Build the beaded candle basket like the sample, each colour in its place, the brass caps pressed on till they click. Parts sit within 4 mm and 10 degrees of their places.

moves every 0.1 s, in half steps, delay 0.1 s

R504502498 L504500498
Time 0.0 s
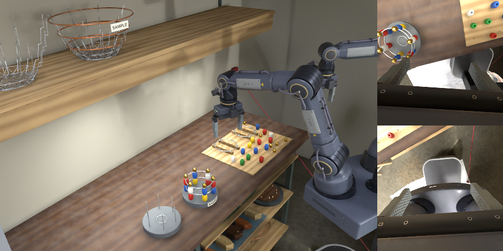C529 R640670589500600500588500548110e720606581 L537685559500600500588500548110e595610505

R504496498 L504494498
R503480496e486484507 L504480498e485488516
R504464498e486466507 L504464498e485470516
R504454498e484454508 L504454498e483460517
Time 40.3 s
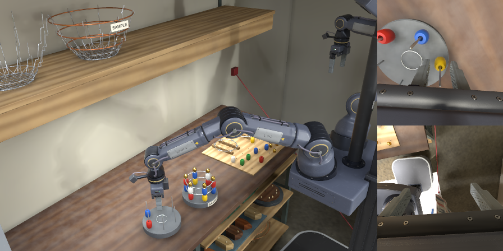C529 R683658663500600500572500569110e733604598 L464735510500600500488500599036e539645514

L523396512
L543410527
L569446544
L588482557
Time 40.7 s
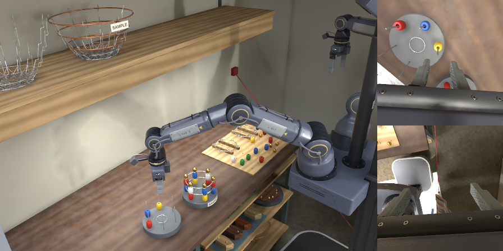C529 R683658663500600500572500569110e733604598 L469716514500600500488500599036e547629515

L597500566
L598502568
L597504564e539456513
L597504566
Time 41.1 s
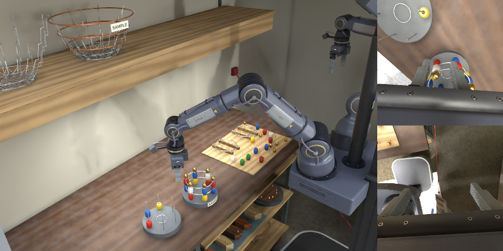C529 R684658663500600500572500569110e733604598 L488715528500600500488500599036e559615517

L597504566
L595504564
L597504566
L597504566
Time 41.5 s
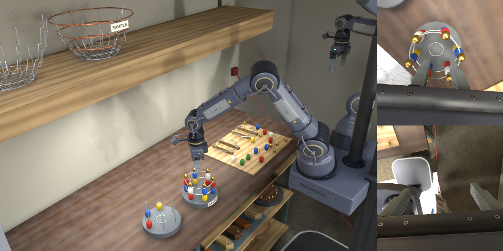C529 R684658663500600500572500569110e733604598 L508716541500600500488500599036e568607519

L597506566
L597510564
L595516562
L595520564
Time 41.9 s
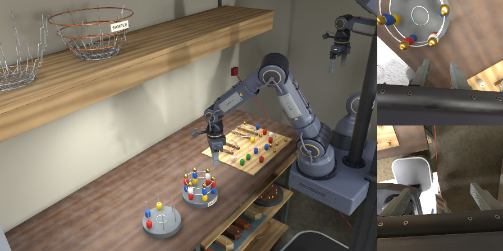C529 R684658663500600500572500569110e733604598 L527717555500600500488500599036e575602521

L595524564
L595526564
L595528564
L593528562
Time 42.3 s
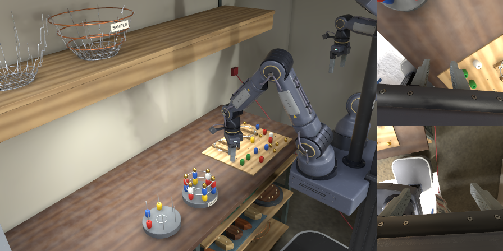C529 R684658663500600500572500569110e733604598 L546722569500600499488501599036e577601529

L593528562
L593528562
L595528562
L590530559
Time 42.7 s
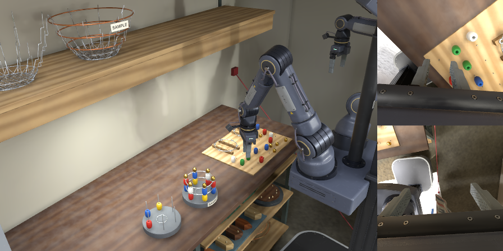C529 R684658663500600500572500569110e733604598 L565728582500600499488501599036e580602543

L579534553502500500500e511524583
L560534540e505526572
L537530524
L520524511
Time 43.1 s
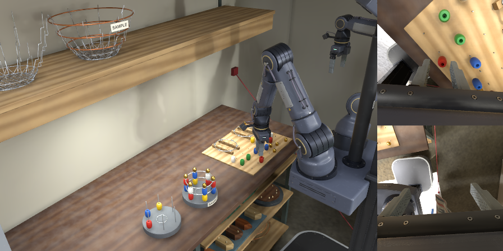C529 R684658663500600500572500569110e733604598 L580734592500600500488500599036e584605556

L506516501
L502506498
hold
hold
